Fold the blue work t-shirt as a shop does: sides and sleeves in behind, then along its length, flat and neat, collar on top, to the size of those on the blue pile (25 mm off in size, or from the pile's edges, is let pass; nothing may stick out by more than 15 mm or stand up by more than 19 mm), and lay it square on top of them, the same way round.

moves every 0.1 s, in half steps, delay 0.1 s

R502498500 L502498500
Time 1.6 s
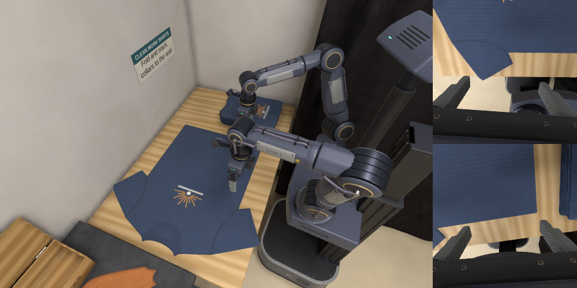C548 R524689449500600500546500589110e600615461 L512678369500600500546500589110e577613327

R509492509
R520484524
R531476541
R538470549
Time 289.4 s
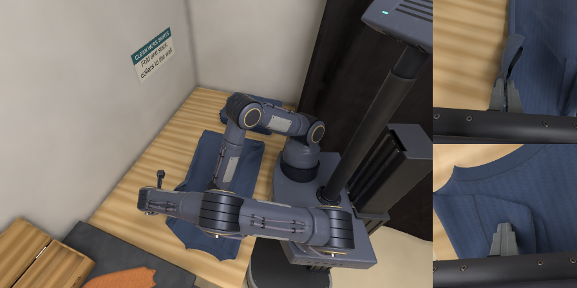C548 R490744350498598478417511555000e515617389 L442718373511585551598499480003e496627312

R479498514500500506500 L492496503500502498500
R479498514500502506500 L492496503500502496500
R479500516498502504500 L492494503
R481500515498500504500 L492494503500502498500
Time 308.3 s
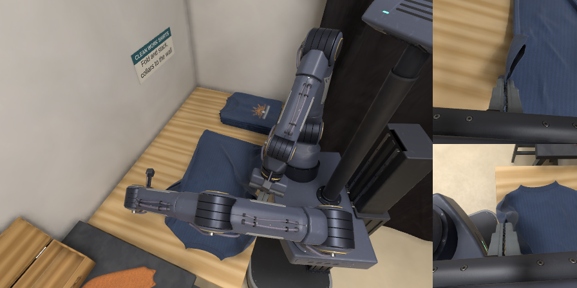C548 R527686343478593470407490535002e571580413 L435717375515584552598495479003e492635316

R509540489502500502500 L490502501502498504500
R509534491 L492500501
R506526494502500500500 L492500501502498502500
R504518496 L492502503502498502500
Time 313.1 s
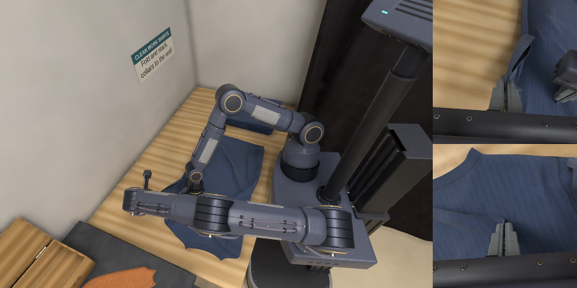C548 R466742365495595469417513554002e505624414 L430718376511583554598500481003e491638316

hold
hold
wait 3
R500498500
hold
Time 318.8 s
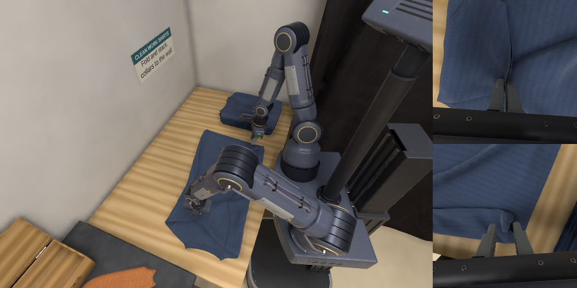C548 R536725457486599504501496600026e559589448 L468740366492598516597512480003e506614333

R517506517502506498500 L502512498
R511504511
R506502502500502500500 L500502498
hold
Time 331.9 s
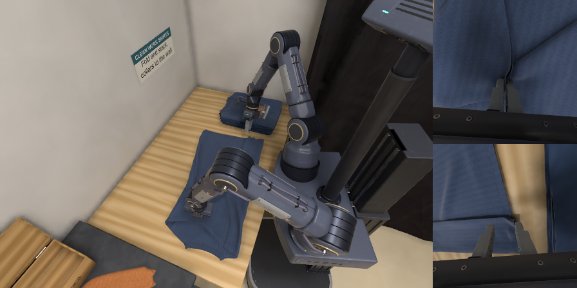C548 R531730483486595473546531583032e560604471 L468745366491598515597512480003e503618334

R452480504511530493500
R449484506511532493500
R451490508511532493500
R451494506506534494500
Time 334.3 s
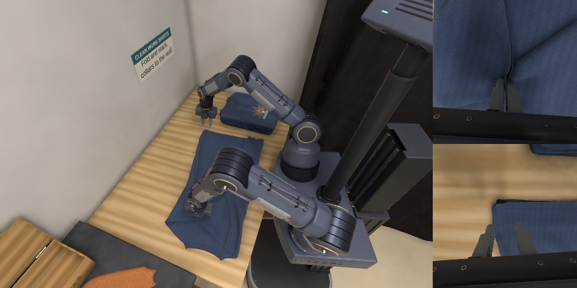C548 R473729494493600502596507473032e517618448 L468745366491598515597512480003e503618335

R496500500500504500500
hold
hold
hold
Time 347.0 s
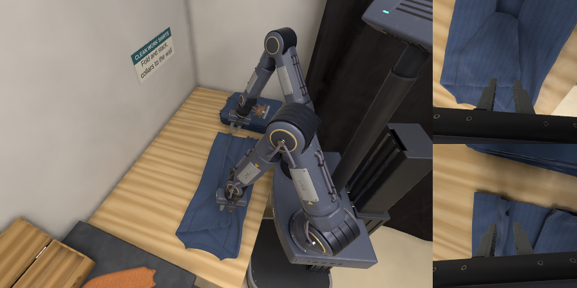C548 R512726480473596509596527499026e553598460 L498722362480598507598520498026e536593343

R509474487502470480500 L485476539503468490500
R507476485501468482500 L487480537503468492500
R509478485499468484500e490490469 L487482537502468494500
R507480485497468486500 L487484535502470494500
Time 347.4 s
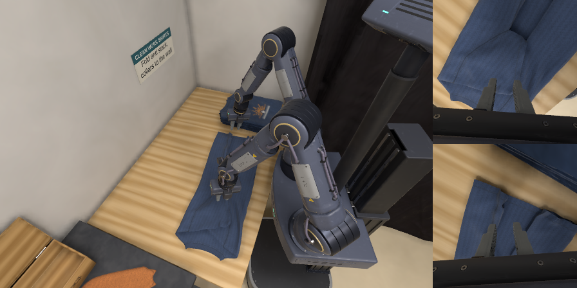C548 R513721477485599505597514521026e548594450 L494717371486599505597513522026e539593346

R507482485497470486500 L487486533502472494500
R507484485499474488500 L489490531502474496500
R505484484499476490500 L490492529502476496500
R507488487499478490500 L490494525502478496500
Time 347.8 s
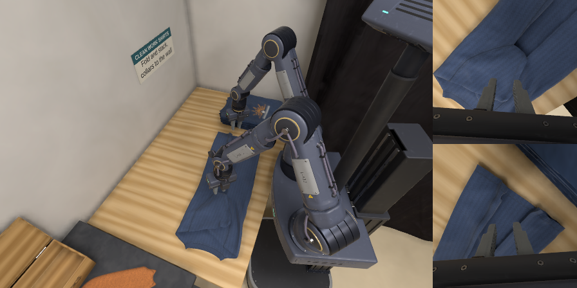C548 R514718475493600502592506539026e548592446 L492714377488599504592510539026e541594351

R505490488499480492500 L490496521502482496500
R505492488499484492500 L493498517502484498500
R503494492498490496500 L497498512502488498500
R502498494500494498500
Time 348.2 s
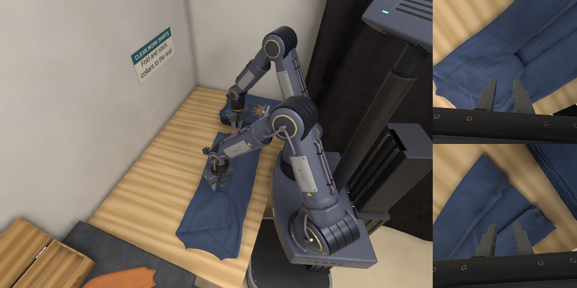C548 R515716473500600500585500552026e548592444 L489714383490599504585506553026e541596355

hold
R502498498
hold
R500498498 L500498498
R498498496 L500498494 B500500499
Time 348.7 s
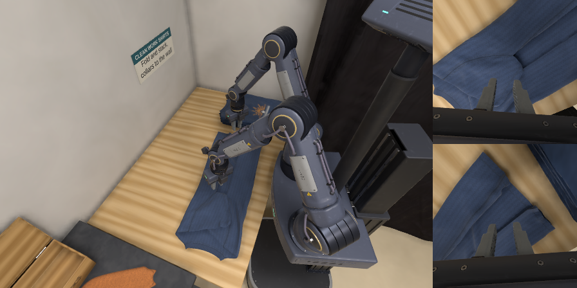C548 R515716472500600500584500554026e548592444 L489714383490599504584506554026e541597355

R495498492 L499498492500498500500 B500500497
R493498489500498500500 L499500488 B500500494
R489498489500496500500 L499500486500496500500 B500499492
R487498489500496500500 L499498484500496500500 B500499490
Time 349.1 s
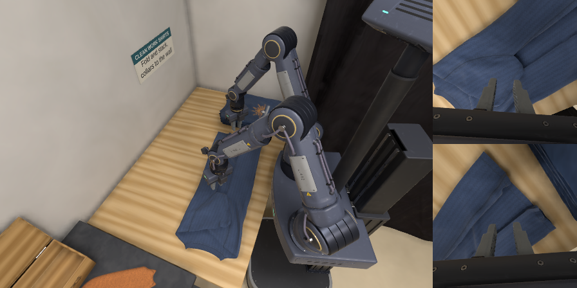C548 R515716472500600500585500553026e548592444 L489714383491599504584506554026e540597355

R483498487500496500500 L499498482500496500500 B500499488
R481498482500494500500 L498498478500496500500 B499500487
R478498478500494500500 L496498474500494500500 B499500485
R478498476500494500500 L496498472500492502500 B500499483
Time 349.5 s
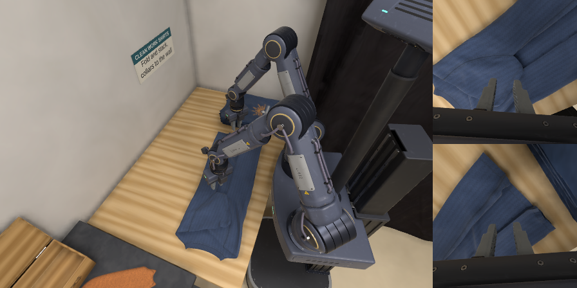C548 R515716472500600500584500554026e549592444 L489714383491599504584506554026e540596356

R474498478500492500500 L496500472500492502500e502498498 B500499482
R470500478500492500500 L496500470500492500500 B500499481
R470498476500492502500 L497498468500492500500 B499499480
R470498472500492502500 L495498463500492500500 B499499478
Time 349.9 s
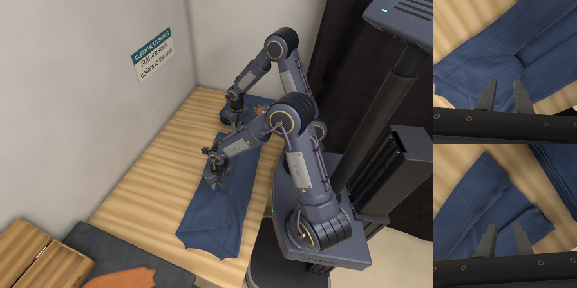C548 R515716472500600500584500554026e550593445 L489714383490599504584506554026e539595357

R468498471500490500500 L495500463500492500500 B499499477
R464498469500490500500 L495500461500490500500 B500499476
R462498469500490500500 L495498461500490500500 B500499476
R464498469500490500500 L495498461500490500500 B500499475
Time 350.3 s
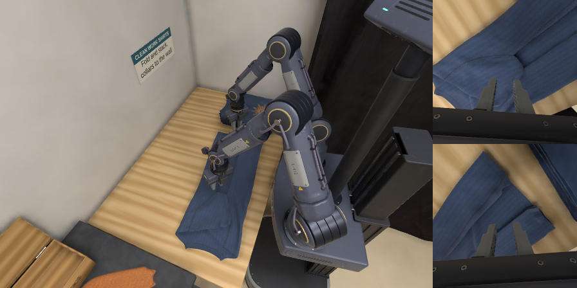C548 R515716472500600500584500554026e552593445 L489714383490599504584506554026e538594358

R464498469500490500500 L493498461500490500500 B499498475
R462498469500490500500 L495498459500490500500 B499498474
R462498469500490502500 L495498461500490500500 B499499474
R462498469500490502500 L495500459500490500500 B500499475
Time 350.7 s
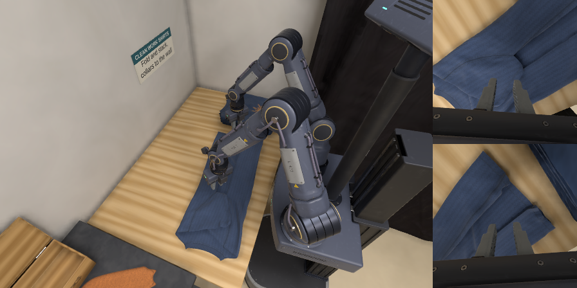C548 R515716472500600500584500554026e554595446 L489713383490599504584506554026e537592358

R464498469500490500500 L493500461500490500500 B500499476
R464498471500490500500 L493500461500490500500 B500499476
R466498471500490500500 L493498463500490500500 B499499476
R466498471500492500500 L495498463500490500500 B499499477
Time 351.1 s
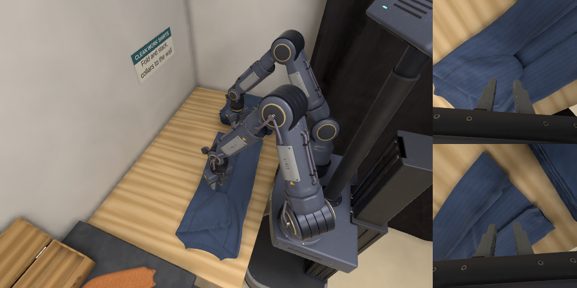C548 R515716472500600500584500554026e556596446 L489714383491599504584506554026e535591359

R468498473500492500500 L497498466500492500500 B499499478
R470498476500492500500 L497500468500492500500 B500499479
R472500478500492500500 L494500469500492500500 B500499480
R474500478500492500500 L494500471500492502500 B500499481
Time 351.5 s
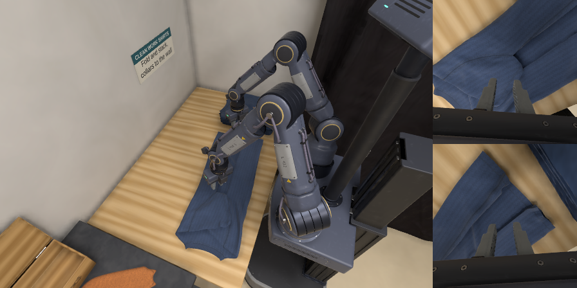C548 R515716472500600500585500553026e558597446 L489714383491599504584506554026e533590360

R476498478500494502500 L496498474500494502500 B499499483
R478498480502494502500 L500498476500494500500e502498498 B499499485
R481498484 L498498478 B500499487
R483498487500496500500 L497498482500496500500 B500499489
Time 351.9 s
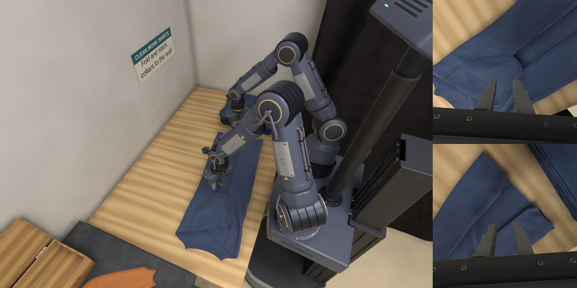C548 R516716472500600500585500553026e560598446 L489714383490599504584506554026e533589361

R487498489500496500500 L497500486500496500500 B500500490
R491498489500496500500 L499500488500496500500 B500500492
R493498491 L499498488 B500500494
R494500494500498500500 B500500496
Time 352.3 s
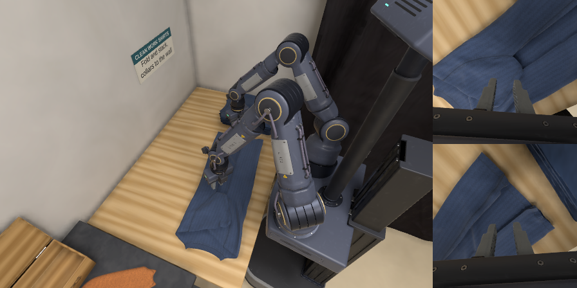C548 R516716472500600500585500553026e561598446 L489714383490599504584506553026e532589362

L502500496
hold
hold
hold
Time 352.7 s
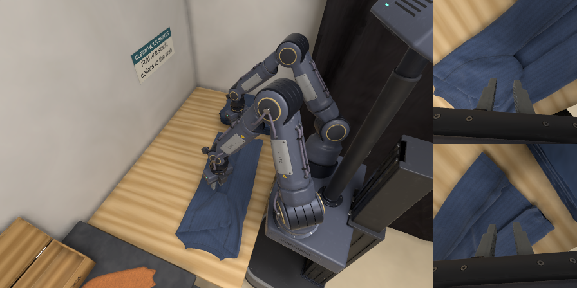C548 R516716472500600500585500553026e561599446 L489714383490599504585506553026e532589362

R500498498
R498498496 L500498494 B500500498
R493498493500498500500 L499498490500498500500 B500500495
R489498489500496500500 L499500486500496500500 B500500492
R483500487500494500500 L499500484500494500500 B500500489
R479500484500494500500 L498498480500494500500 B500500486
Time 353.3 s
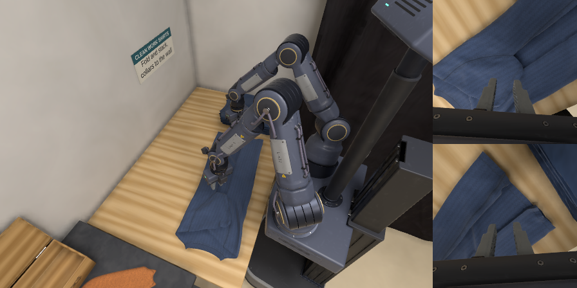C548 R515716472500600500585500553026e561599445 L489714383491599504584506553026e532589362

R476498480500494500500 L496498474500494500500 B500500483
R474498478500492500500 L496498470500492500500 B499499481
R472498476500492500500 L497500468500492500500 B499499480
R470498476500492502500 L499498468500492500500 B500500479
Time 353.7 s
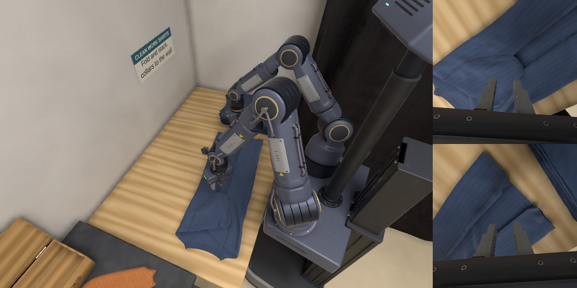C548 R515716472500600500584500554026e562600445 L489714383491599504584506553026e531588363

R466498473500490502500 L497498466500492500500 B500500477
R464500473500490500500 L493500465500490500500 B500500477
R468498473500492500500 L495500465500490502500 B499499477
R466498471500492500500 L497498464500490502500 B499499476
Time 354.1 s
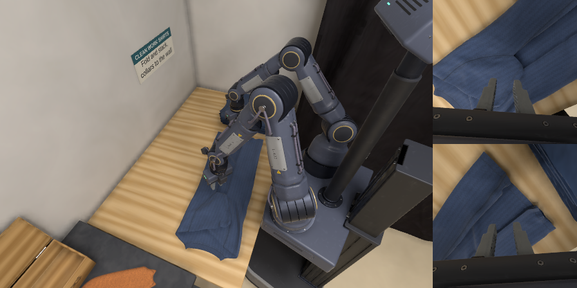C548 R515716472500600500584500554026e563602445 L489714383491599504584505553026e529587363

R468498473500490500500 L497498464500490500500 B500500476
R470500476500490500500 L497498468500492500500 B500500477
R470500478500492500500 L494500469500492500500 B500500480
R474498478500492502500 L498498474500492500500 B499500482
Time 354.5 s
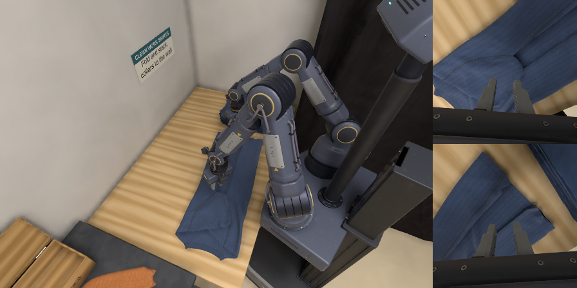C548 R515716472500600500585500553026e565604444 L489714383490599505585506553026e528586364

R478498480 L498498476500494500500 B500500484
R481498484502494500500 L498500478500494500500 B500499486
R483498489 L499500482 B500499488
R491500491500496500500 L499498488498496500500 B499500491
